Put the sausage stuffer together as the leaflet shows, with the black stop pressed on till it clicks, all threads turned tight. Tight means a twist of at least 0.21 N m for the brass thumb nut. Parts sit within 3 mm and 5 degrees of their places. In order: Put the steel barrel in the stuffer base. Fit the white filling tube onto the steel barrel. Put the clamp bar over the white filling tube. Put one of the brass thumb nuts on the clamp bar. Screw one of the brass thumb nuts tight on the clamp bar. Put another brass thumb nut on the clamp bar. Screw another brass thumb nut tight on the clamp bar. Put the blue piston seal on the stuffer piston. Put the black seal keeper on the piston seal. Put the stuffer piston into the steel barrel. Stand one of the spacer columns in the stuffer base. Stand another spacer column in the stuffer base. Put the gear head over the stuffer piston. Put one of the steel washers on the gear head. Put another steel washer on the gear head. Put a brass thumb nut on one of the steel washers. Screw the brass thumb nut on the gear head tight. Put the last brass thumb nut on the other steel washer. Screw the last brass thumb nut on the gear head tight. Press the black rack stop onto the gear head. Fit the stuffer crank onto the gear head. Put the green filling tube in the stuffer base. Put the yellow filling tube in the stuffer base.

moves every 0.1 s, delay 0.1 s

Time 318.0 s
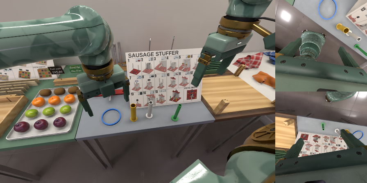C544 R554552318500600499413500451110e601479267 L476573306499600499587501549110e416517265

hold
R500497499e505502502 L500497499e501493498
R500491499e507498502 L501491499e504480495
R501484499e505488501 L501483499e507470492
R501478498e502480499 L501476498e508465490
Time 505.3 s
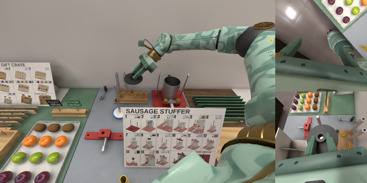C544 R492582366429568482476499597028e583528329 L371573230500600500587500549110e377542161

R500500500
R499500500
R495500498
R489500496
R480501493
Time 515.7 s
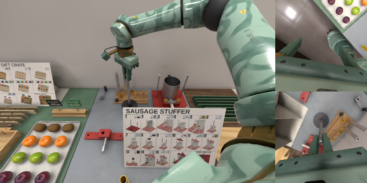C544 R492578359499600500430499572014e559508329 L371574230501600500587500549110e377542161

R553466510e548497489
R553467512e544502489
R552467514e539501487
R553467516e534503488
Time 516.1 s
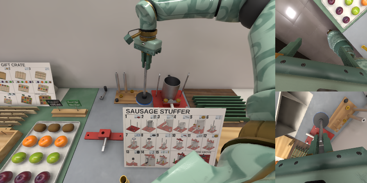C544 R514565363499600499430500571014e577508325 L371573230501600500587500549110e377542161

R553468518e530503488
R552472522e523505491
R552475526e516503493
R550481532e506502498
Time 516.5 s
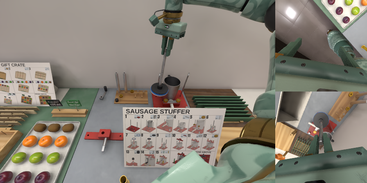C544 R536553372498600499430499571014e586509321 L371573230500600500587500549110e377542161

R546487537501500500500e496502504
R536498539e486503509
R525506538
R514508530501499499500
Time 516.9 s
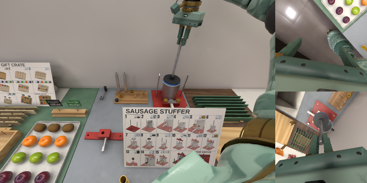C544 R553550387498600500430499571014e582510324 L371573230500600500587500549110e377542161

R507506519
R503502508
hold
hold
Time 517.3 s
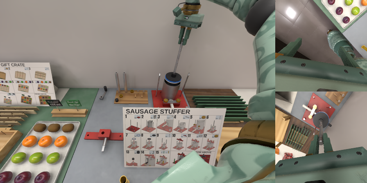C544 R556553394499600500429499570014e578512326 L371573230500600500587500549110e377542161

hold
R500498500
R500499500
R500502499
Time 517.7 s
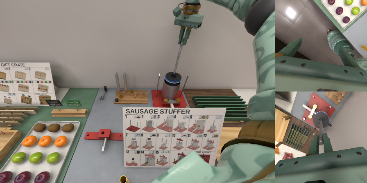C544 R556553394499600500429499570014e577512326 L371573230500600500587500549110e377542161

R501506499
R501507499
R501506499500500500500
hold
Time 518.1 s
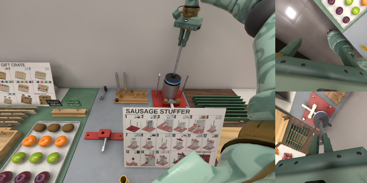C544 R556556394499600500429499570014e579513326 L371573230500600500587500549110e377542161

hold
hold
hold
R500499500501500500500
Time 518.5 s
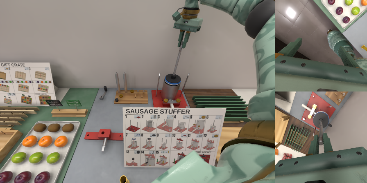C544 R556557394499600500429499571014e579513326 L371573230500600500587500549110e377542161

R500501501
R501502501
R500503500
R500504499
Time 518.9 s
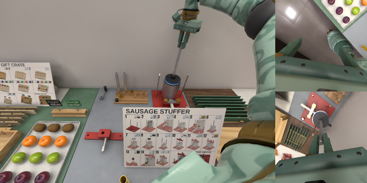C544 R556558395499600501429498571014e579514327 L371573230500600500587500549110e377542161

R500504498
R500504499
R500503500
R500503499
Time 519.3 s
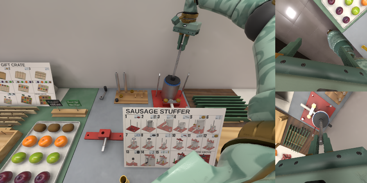C544 R556561395499600501429498571014e580515327 L371573230500600500587500549110e377542161

R500504499
R500504499
R500503499
R500502499
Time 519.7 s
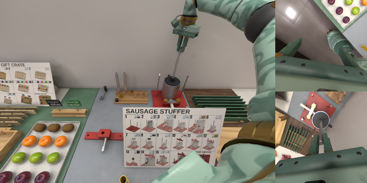C544 R556563395499600501429498571014e581517327 L371573230500600500587500549110e377542161

hold
hold
hold
R500503499
R500510499
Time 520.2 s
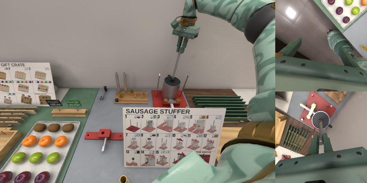C544 R556564395499600501429498571014e581517327 L371573230500600500587500549110e377542161

R501521499
R501529499
R500536499
R500538499
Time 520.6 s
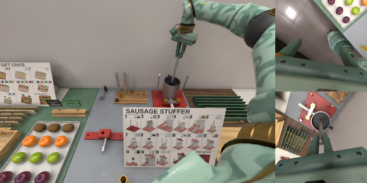C544 R556575395498600502429498571014e584523327 L371573230500600500587500549110e377542161

R500535498
R501530498
R501521498
R500514498
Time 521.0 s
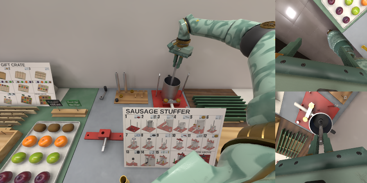C544 R556590395498600502430498571014e585529328 L371573230500600500587500549110e377542161

R500508498
R500506499
hold
R500499499
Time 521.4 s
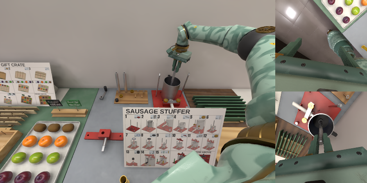C544 R556594395498600501430498571014e585530328 L371573230500600500587500549110e377542161

hold
hold
R500499499500500500521
hold
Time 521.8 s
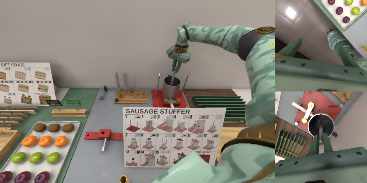C544 R556594395498600501430498571031e585530328 L371573230500600500587500549110e377542161

hold
R501500500
R501499500
R500494500
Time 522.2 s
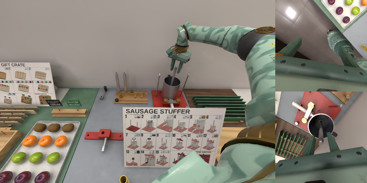C544 R556594395498600501430498571035e585530328 L371573230500600500587500549110e377542161

R500487500
R500477500
R499469499500501500500
R494469499500508500500
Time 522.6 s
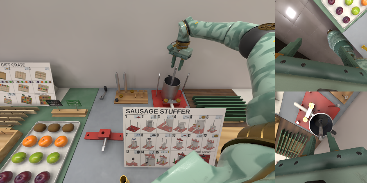C544 R556586395498600501430498571035e585527328 L371573230500600500587500549110e377542161

R489476498499517501515
R482486497499528502500
R477494496499535503500
R475498495499538503500
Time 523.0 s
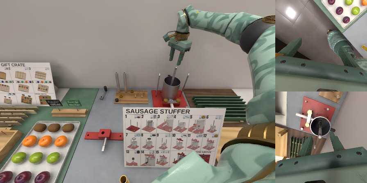C544 R549579394496600501460498592050e583524328 L371573230500600500587500549110e377542161

R475498495499539503500
R475498495500540504500
R475498496501540504500
R476498497501539504500e498498500
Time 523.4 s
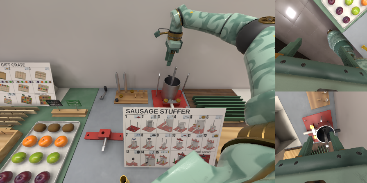C544 R538578392491600503517499599050e581525329 L371573230500600500587500549110e377542161

R476497497501539503500
R477497497501537503500
R479498497502533503500
R486499498502525502500
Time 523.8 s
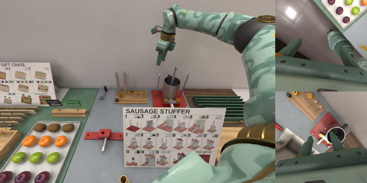C544 R529577391490599508565500576050e579525330 L371573230500600500587500549110e377542161

R492499499501516501500
R496499499500507501500
R498499499500502501500
hold
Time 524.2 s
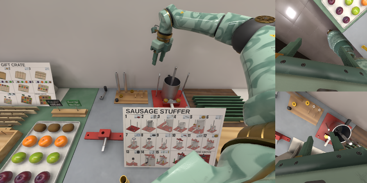C544 R526577390490599510575501566050e579525330 L371573230500600500587500549110e377542161

hold
B500501501
B504506505
B510515513
B516524522
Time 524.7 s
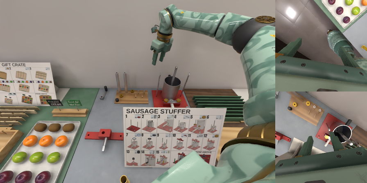C544 R526577390489599511575501566050e576525331 L371573230500600500587500549110e375542160

R496500500500500499500 B520530528
B521531529
B519528525
R503499499 B514520518
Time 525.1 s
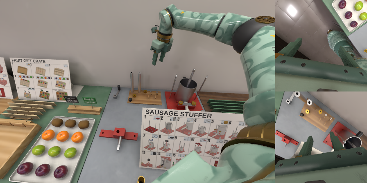C544 R527577390490599510575500566050e577525331 L372574230501600500587499549110e377542160

B507510509
hold
hold
hold
